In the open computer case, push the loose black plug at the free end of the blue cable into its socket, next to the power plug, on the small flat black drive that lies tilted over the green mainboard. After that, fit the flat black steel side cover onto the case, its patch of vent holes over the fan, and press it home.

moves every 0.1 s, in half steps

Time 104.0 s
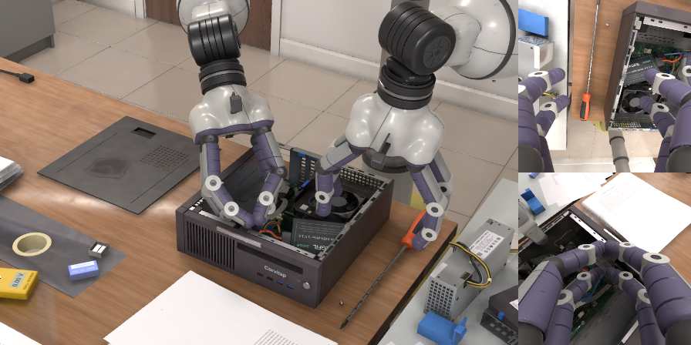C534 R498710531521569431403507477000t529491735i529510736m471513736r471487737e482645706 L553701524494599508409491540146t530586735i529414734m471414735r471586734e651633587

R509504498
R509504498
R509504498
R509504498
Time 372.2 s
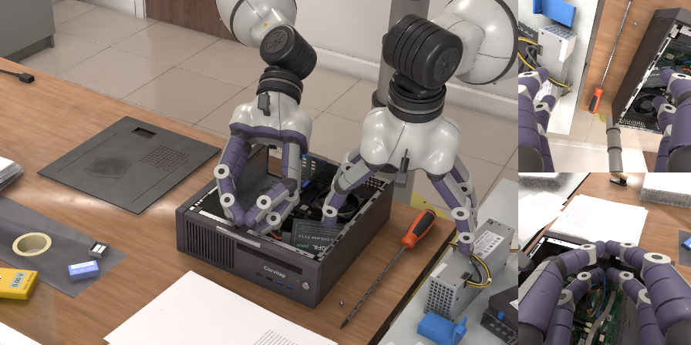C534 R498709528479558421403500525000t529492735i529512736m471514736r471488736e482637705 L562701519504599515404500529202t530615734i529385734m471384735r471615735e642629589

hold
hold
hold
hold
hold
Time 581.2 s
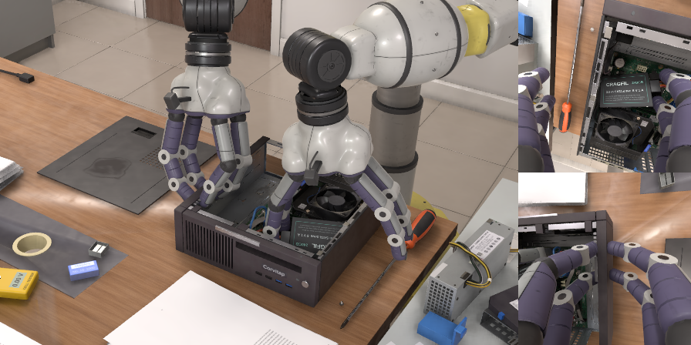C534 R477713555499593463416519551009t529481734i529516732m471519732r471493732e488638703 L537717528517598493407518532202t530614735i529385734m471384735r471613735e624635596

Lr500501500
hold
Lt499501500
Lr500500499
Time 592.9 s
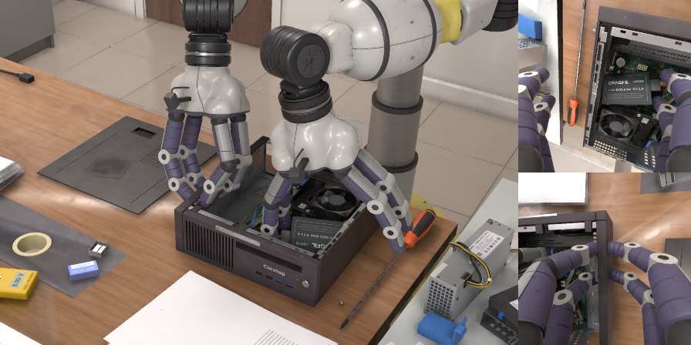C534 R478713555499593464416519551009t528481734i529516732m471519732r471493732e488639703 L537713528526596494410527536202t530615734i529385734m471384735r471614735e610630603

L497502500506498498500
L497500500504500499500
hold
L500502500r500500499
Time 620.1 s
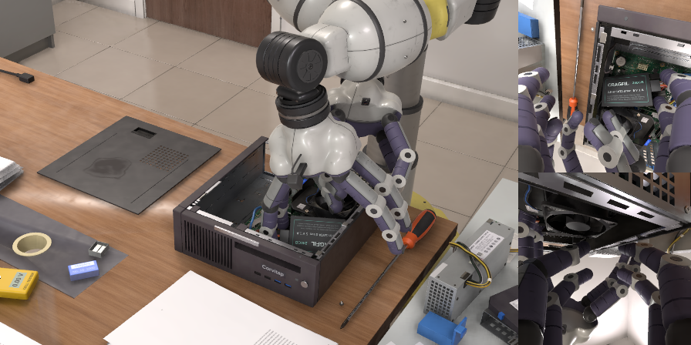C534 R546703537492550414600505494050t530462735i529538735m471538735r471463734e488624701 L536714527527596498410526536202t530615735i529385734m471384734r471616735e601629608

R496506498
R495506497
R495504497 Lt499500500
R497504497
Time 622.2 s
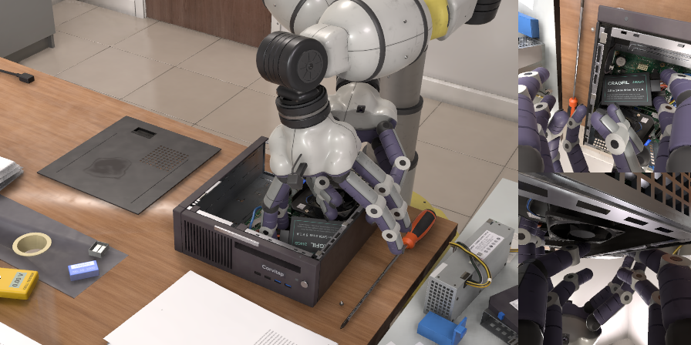C534 R544705535492550414600505494050t530462735i529538735m471538735r471463734e488627701 L536714527527596498410526536202t530616735i529385734m471385735r471616735e601629608

R499502498
hold
Rt501500500
R500500500
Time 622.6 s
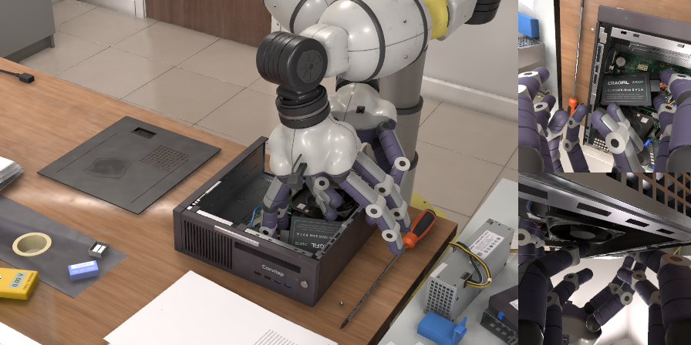C534 R544706535492550414600505494050t529462735i529538735m471538735r471463734e488627701 L536714527527596498410526535202t529616734i529385734m471385735r471616735e601629608

hold
hold
R500502500
hold
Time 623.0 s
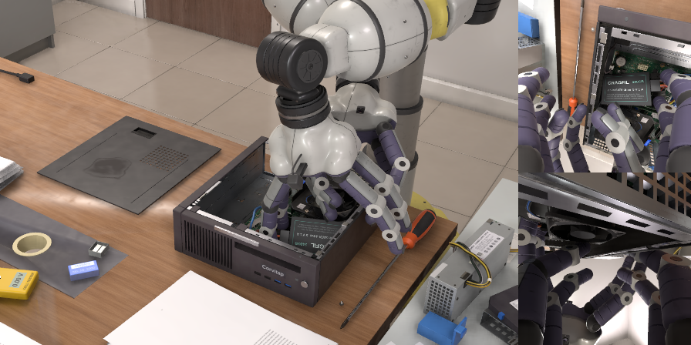C534 R544706535492550414600505494050t530462735i529538735m471538735r471463734e488627701 L536714527527596498410526535202t529616734i529385734m471385735r471616735e601629608

R499502498 Lt500499501
R499502498 L500500500
hold
R499502498t500499500
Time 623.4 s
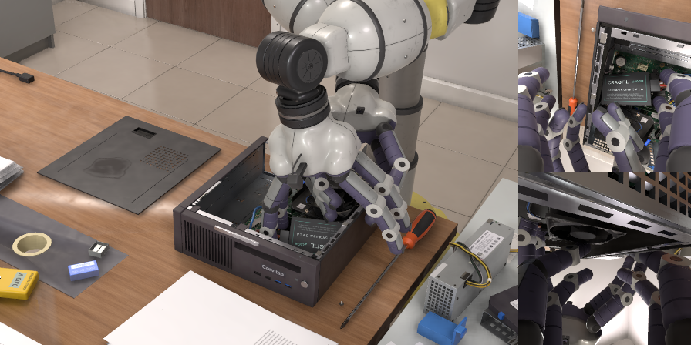C534 R544706535492550414600505494049t530463734i529538735m471538735r471463734e489627701 L536714527527596498410526535202t529615735i529385734m471385735r471616735e601629608

R499504498 L500500500t500499500
hold
L498500501
R499504498
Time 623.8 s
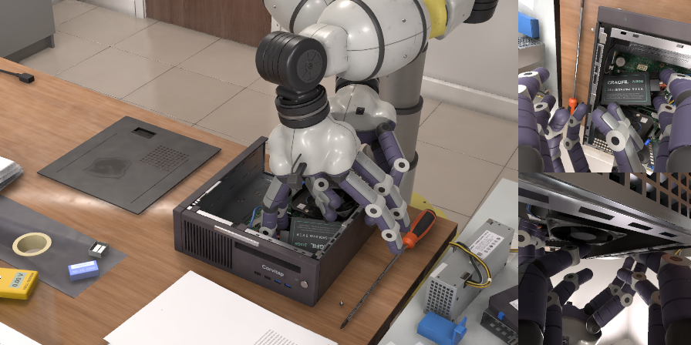C534 R544706535492550414600505494049t530463734i529538735m471538735r471463734e489627701 L536714527527596498410526535202t530615735i529385734m471385735r471616735e600629609

hold
Rt500498501
hold
Lt500500499
hold
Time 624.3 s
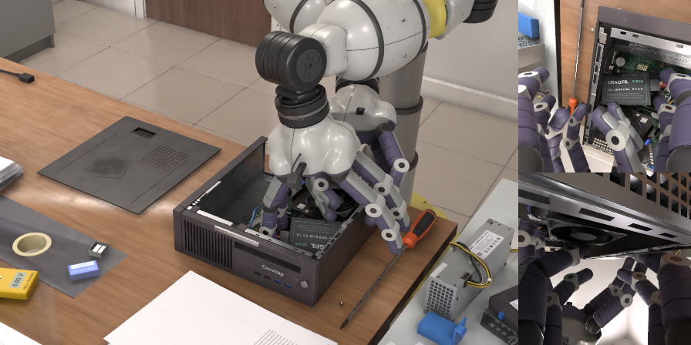C534 R544706535492550414600505494049t529463734i529538735m471538735r471463734e489627701 L536714527527596498410526535202t530615735i529385734m471385735r471616735e600629609

Rt500498501
hold
R499504496 Lt499500500
L497500500
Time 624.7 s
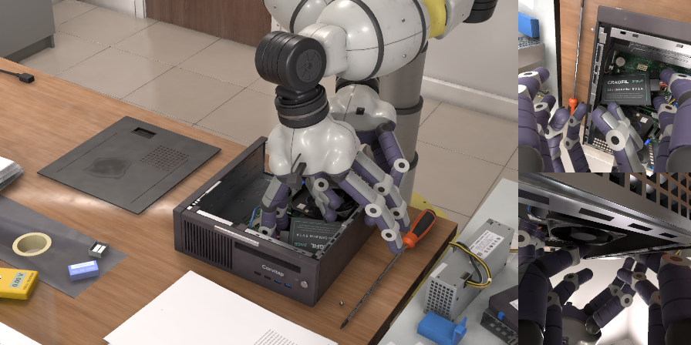C534 R544706535492550414600505494049t529463735i529538735m471538735r471463734e489627701 L536714527527596498410526535202t530615734i529385734m471385735r471616735e600629609

Rt500497500 Lt499501501
R497506497
hold
hold
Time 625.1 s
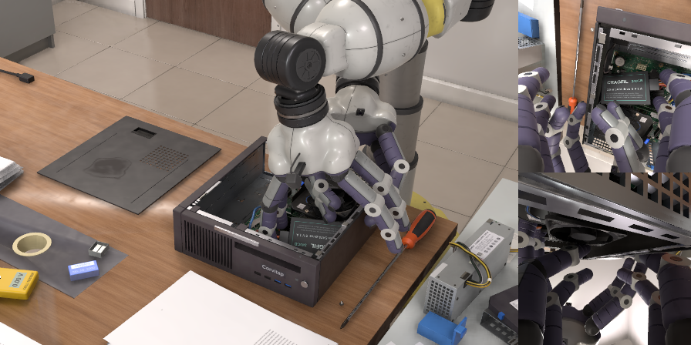C534 R544707535492550414600506494050t529462734i529538735m471538735r471463734e489628701 L536713527527596498410526535202t529615735i529385734m471385735r471616735e599628609

R497506497t501498501 L497502500
hold
Rt501498502 Lt500501499
R497506497
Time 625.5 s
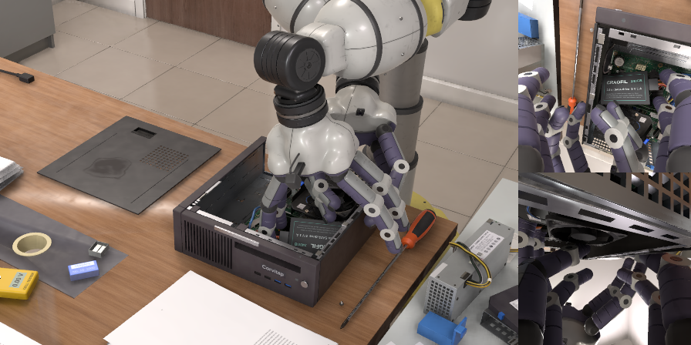C534 R544707535492550414600506494050t529462734i529538735m471538735r471463734e489628701 L535714527527596498410526535202t529615735i529385734m471385735r471616735e598628610

hold
hold
R497508497499500498500
Rt501497501
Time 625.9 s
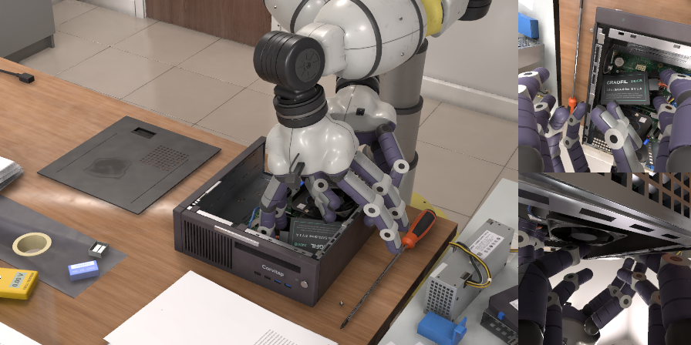C534 R543707535491550414600506493049t529463735i529538735m471538735r471463734e489628701 L535714527527596498410526535202t529615734i529385734m471385735r471616735e598628610

hold
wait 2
Rt501496501
L502502499
hold
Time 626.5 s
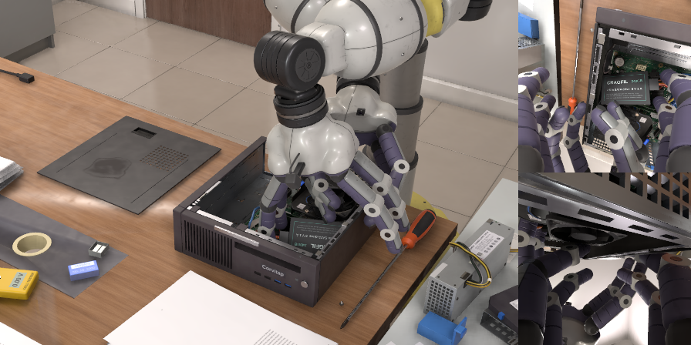C534 R544707535491550414600506493050t530462735i529538735m471538735r471463734e490628701 L535714527527596498410526535202t529616734i529385734m471385735r471616735e598628610

hold
R497506497 L503502500
Rt500497501
hold
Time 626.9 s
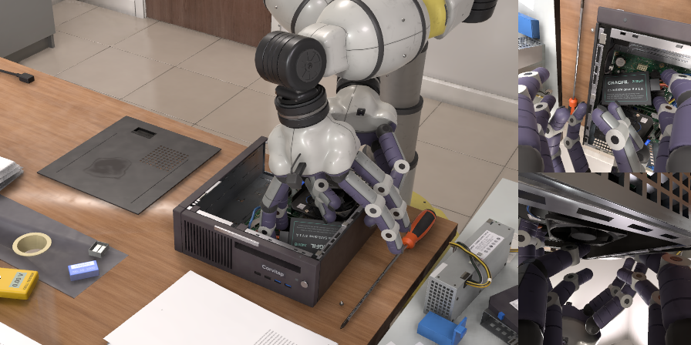C534 R544707535491550414600506493050t530462735i529538735m471538735r471463734e490628701 L536714527527596497410526535202t529617734i529385734m471385735r471616735e600629609

Lt500499501
L503502500t500498501
hold
hold
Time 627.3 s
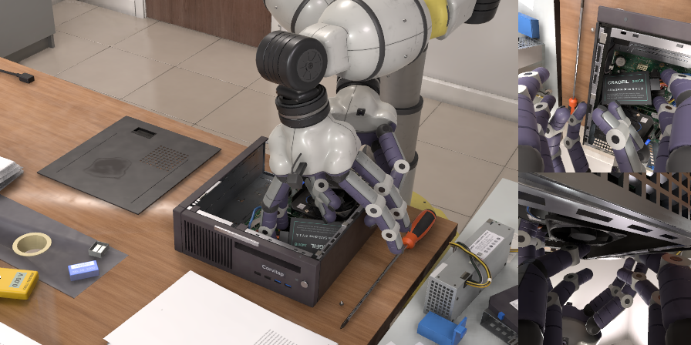C534 R544707535491550414600506493050t529462735i529538735m471538735r471463734e489628701 L536714527527596497410526535202t530617734i529385734m471385735r471616735e601629608

hold
L503504500t500497501
L504504499
R495508497
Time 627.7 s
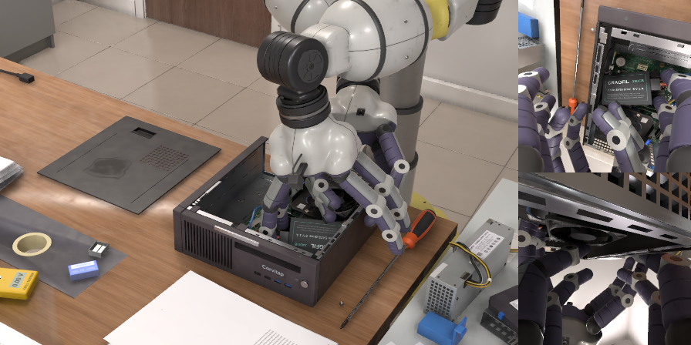C534 R544707535491550414600506493050t529462735i529538735m471538735r471463734e490628701 L536714527527596498410526535202t530617734i529385734m471385735r471616735e602629608

L503504500500500497500
L503504500t500496501
hold
Rt501496501
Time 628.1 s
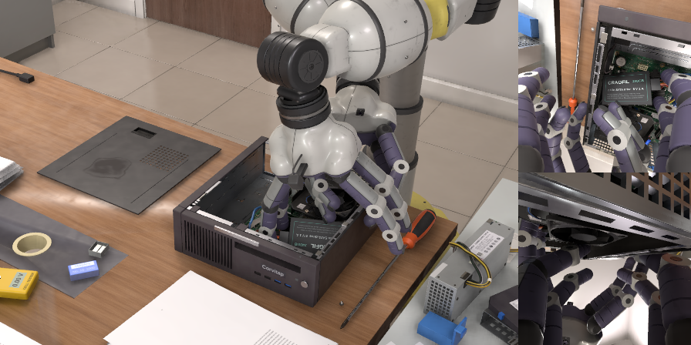C534 R543707535491550414600506493049t529463735i529538735m471538735r471463734e489628701 L536714527527596498410526535202t530617734i529385734m471385735r471616735e601629608

hold
Lt499495502
hold
hold
Lt500495502
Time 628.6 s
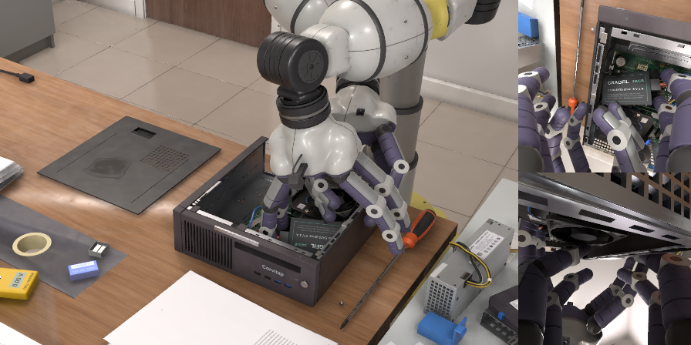C534 R543707535491550414600506493049t529463734i529538735m471538735r471463734e489628701 L536714527527596498410526535202t529616734i529385734m471385735r471616735e601629608

L504504499499502496500t500495502
Rt501495501
Lt500494502
hold
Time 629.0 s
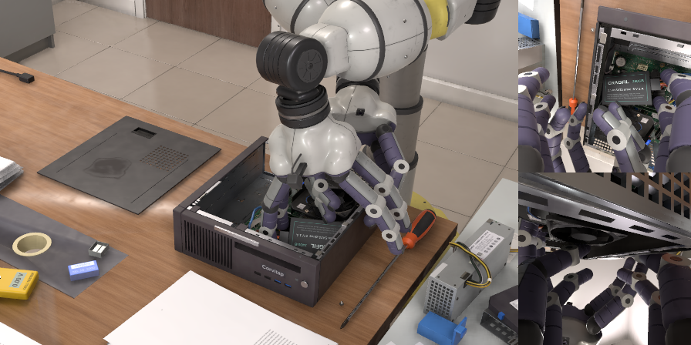C534 R544707535491550414600506493050t530462734i529538735m471538735r471463734e489628701 L536714527527596497410526536202t530616734i529385734m471385735r471616735e601629608

R495508497 L506506501t499494502
R493508498 L507506499499500496500
hold
hold
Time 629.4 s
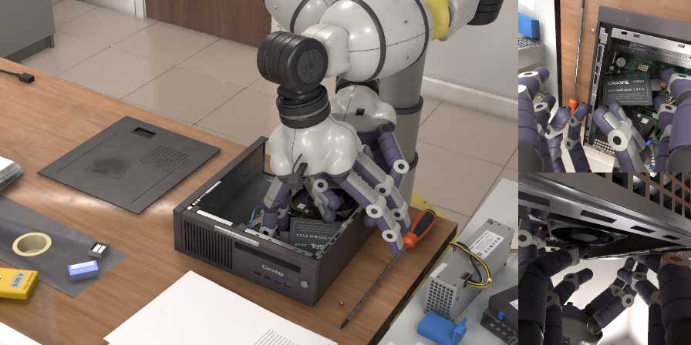C534 R543707535492550414600506494050t530463734i529538735m471538735r471463734e489628701 L536714527527596497410526536202t529617734i529385734m471385735r471616735e602629607

Lt500493502
R493508498t500495502 L507508499
L507508499499500493500t500492502
L506506501
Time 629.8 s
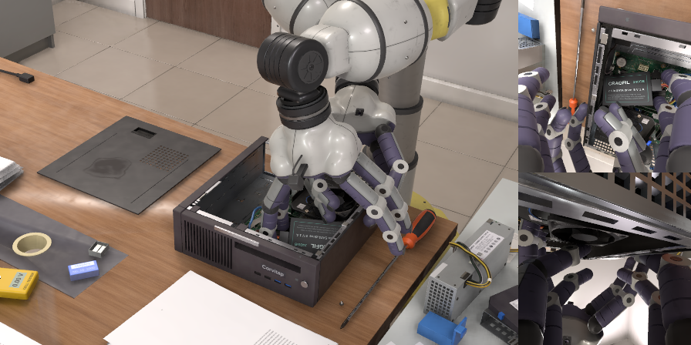C534 R543707535492550414600506494049t529463734i529538735m471538735r471463734e489628701 L536714527527596497410526536202t529616734i529385734m471385735r471616735e601629608

hold
Rt501494502
R495508497 Lt500492503
hold
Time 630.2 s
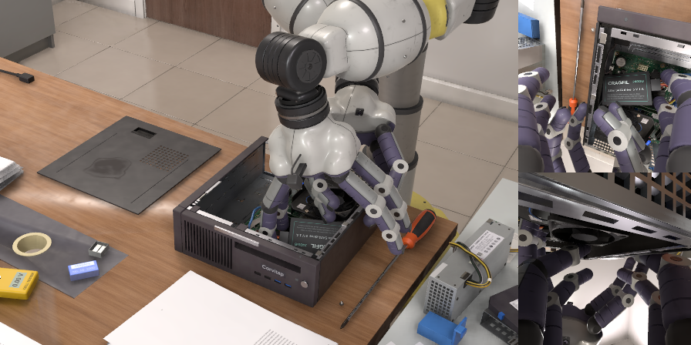C534 R543707535492550414600506494049t529463734i529538735m471538735r471463734e489628701 L536714527528596497410527536202t530616734i529385734m471385735r471616735e601629608

hold
Rt501493502 L510508499t499492503
Lt499491503
hold
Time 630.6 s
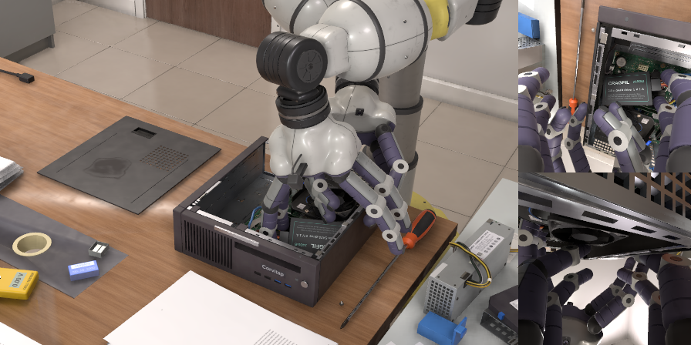C534 R543707535492550414600506494049t529463734i529538735m471538735r471463734e489628701 L536714527527596497410527535202t529616734i529385734m471385735r471616735e602629608

Rt501493502
R492510496
L510510499
Rt501492502 Lt500490503
R492510496
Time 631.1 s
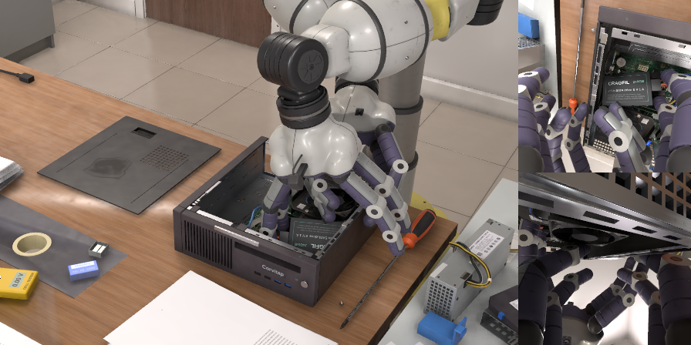C534 R543707535492550414600506494049t529463734i529538735m471538735r471463734e489628701 L536714527527596497410526535202t529616734i529385734m471385735r471616735e602629607

L510510499
R490510498 L510510499498500491500t500489504
hold
hold
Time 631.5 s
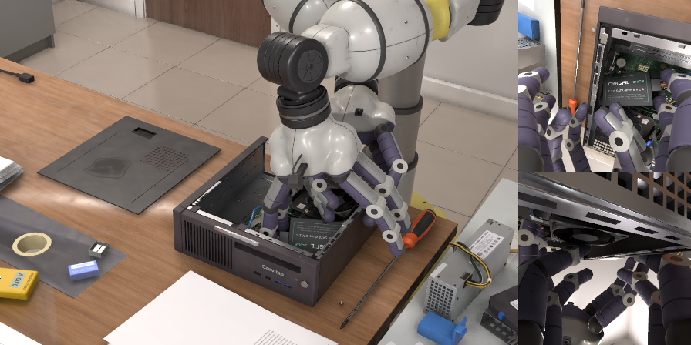C534 R543707535492550414600506494050t529463734i529538735m471538735r471463734e489628701 L536714527527596497410526535202t530616734i529385734m471385735r471616735e602630607

hold
L511510501
Ri500499500 L511510501499500490500
L511510501498500488500t499488504
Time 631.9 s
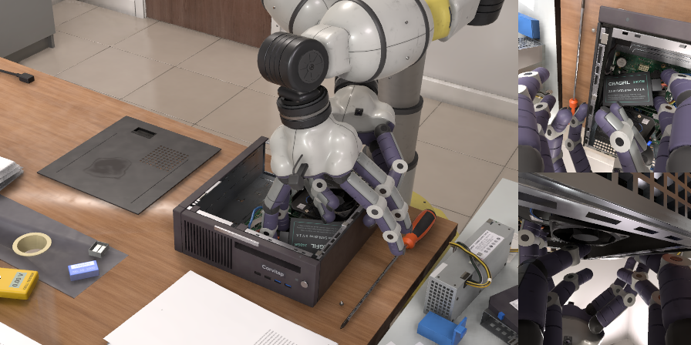C534 R543707535492550414600506494050t529463734i529538735m471538735r471463734e489628701 L536714527527596497410526535202t530616734i529385734m471385735r471616735e602630607

hold
R490510498
L511512501498500488500
Ri500498499 L511512501
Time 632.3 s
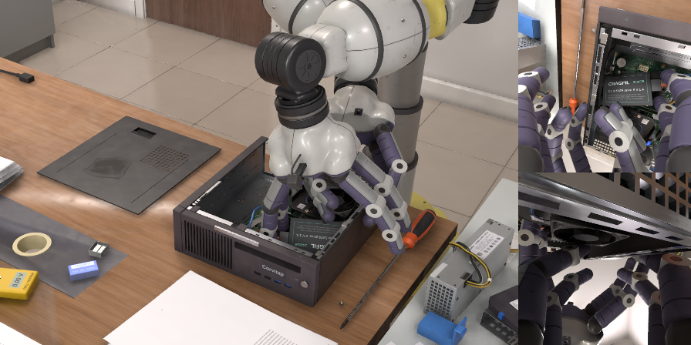C534 R543707535492550414600506494050t529463734i529539735m471538735r471463734e488628701 L536714527528596497410527535202t529616735i529385734m471385735r471616735e600629608

L513510503497500487500t500487503
hold
hold
R490510498 L514512501498502488500
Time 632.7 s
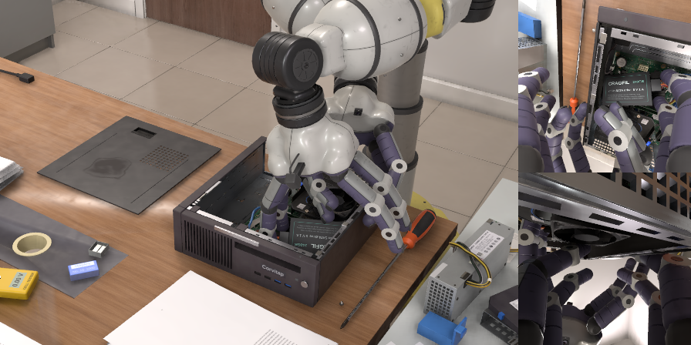C534 R543707535492550414600505494050t529463734i529539735m471538735r471463734e488628701 L536714527529596496411529535202t530616734i529385734m471385735r471616735e599629609

hold
Ri500497499 L514512501498500488500t499487504r500500499
hold
Lt500487505
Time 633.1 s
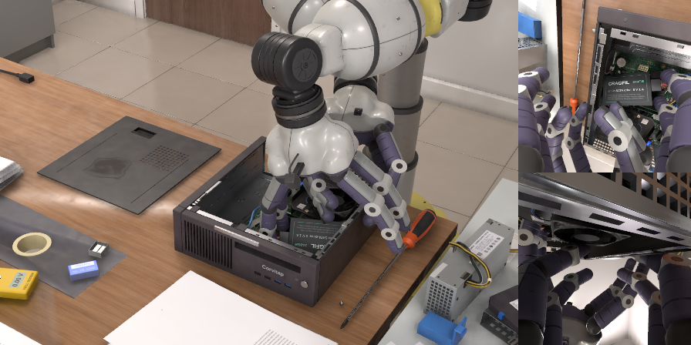C534 R543707535492550414600505494050t529463734i529539734m471538735r471463734e488628701 L536714527529596496411529535202t529616734i529385734m471385735r471615734e598629610

Rt502492501 Lt500487505
Ri500496499
hold
Rt501492502i500496500
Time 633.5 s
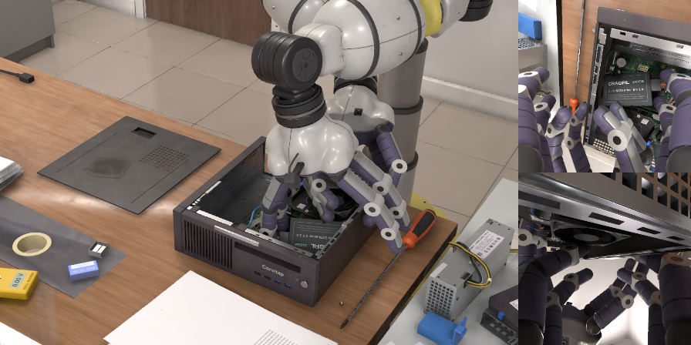C534 R543707535492550414600506494050t530462734i529538734m471538735r471463734e488628701 L536714527529596496411529535202t529615735i529385734m471385735r471616734e598629610

hold
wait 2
L517514502
R489510499i500496499
Rt500493503 L517516502
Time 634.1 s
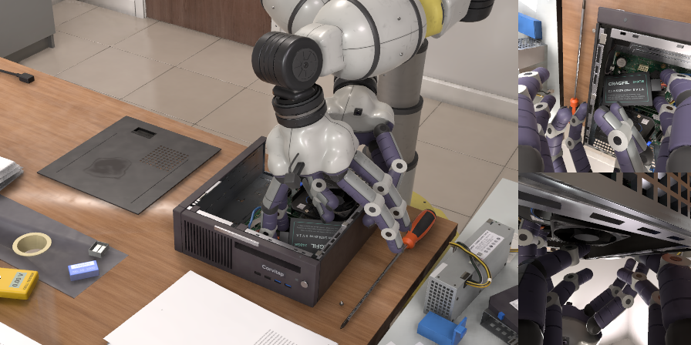C534 R543707535492550414600505494050t530462734i529538735m471538735r471463734e488628701 L536714527529596496411529535202t529616735i529385734m471385735r471616734e599629610

R489510499 L517516502497500487500
hold
L518516503
R489510499 Lt500486504
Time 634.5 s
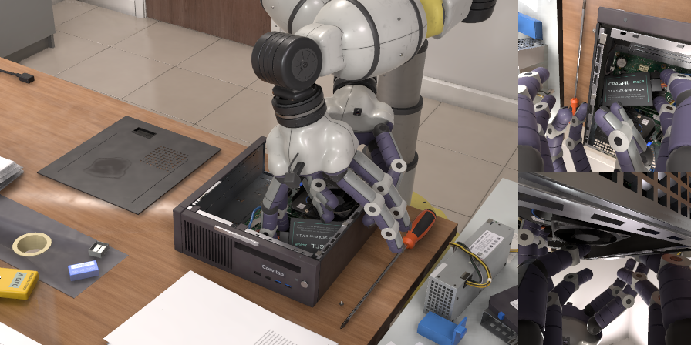C534 R543707535492550414600505494051t529462735i529539735m471538735r471463734e488628701 L536714527529595495411529535202t530616735i529385734m471385735r471616734e600629609

Ri500495498 Lr500499501
hold
hold
Rt501493501i500494498 L518516500498500486500
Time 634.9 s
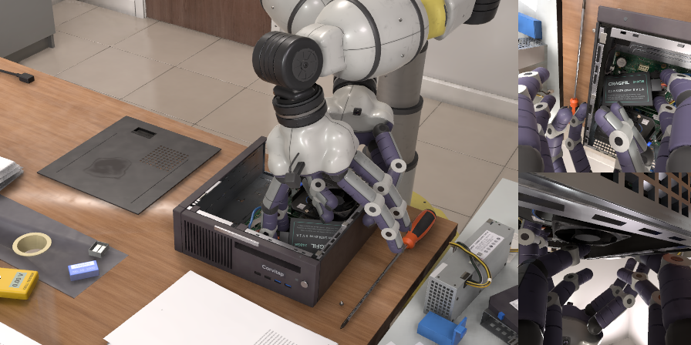C534 R542707535492550414600505494051t529463735i529539735m471538735r471463734e488628702 L536714527529596495411529535202t530615735i529385734m471385735r471616735e601629608

R489510499
Rt501494501i500494498 L518514503t499486504
Ri500493498 L518514503
hold
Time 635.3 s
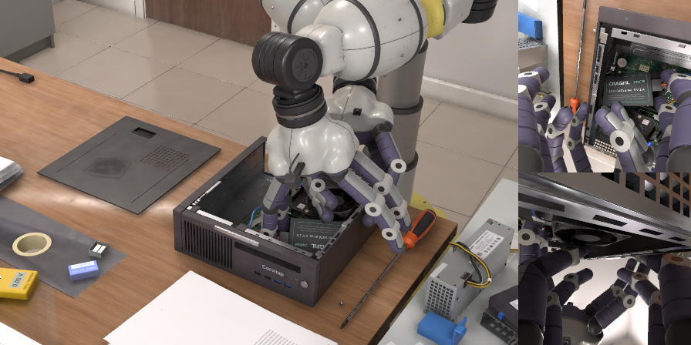C534 R542707535492550414600505494051t529463734i529539735m471538735r471463734e488628702 L536714527529595495411529535202t529616734i529385734m471385735r471616735e600629609

Ri500493498 L517512502
Ri500492498 Lt499485504
hold
Lr500499500
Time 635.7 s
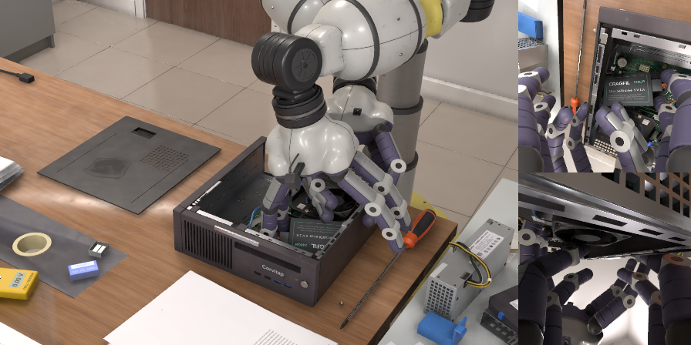C534 R542707535492550414600505494051t529463734i529539735m471538735r471463734e488628702 L536714527530595495411529535202t529616734i529385734m471385735r471615735e599629610

hold
Ri500491498
Rt502494502 L517512502t500484505
hold
Ri500491498
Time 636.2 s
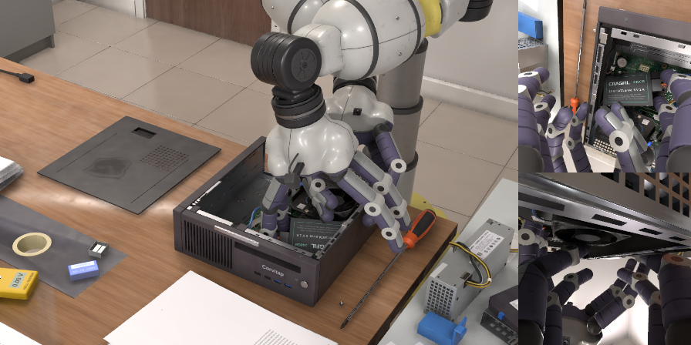C534 R542707535492550414600505494051t530463734i529539735m471538735r471463734e488628702 L536714527530595495411530535202t530616734i529385734m471385735r471615735e598629610

Rt501494502
Ri500490498
L518510500
hold
Lt499484505
